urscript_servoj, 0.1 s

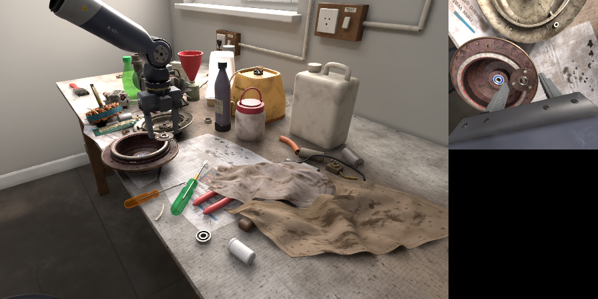R joints -2 68 57 1 55 95, 645 25 91, 0 1 -100, 100 -5 0, 66. Torso joints 570. Base. Camera 348 -702 461, 50 71 -49, 82 -58 0
servoj([-0.0393, 1.1823, 0.9944, 0.0091, 0.9639, 1.6547])
rq_move(102)
set_torso([0.570])
set_base([0.000, 0.000, 0.0000])

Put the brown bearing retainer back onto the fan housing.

servoj([-0.0387, 1.1917, 0.9942, 0.0092, 0.9540, 1.6541])
set_base([0.000, 0.000, 0.0001])
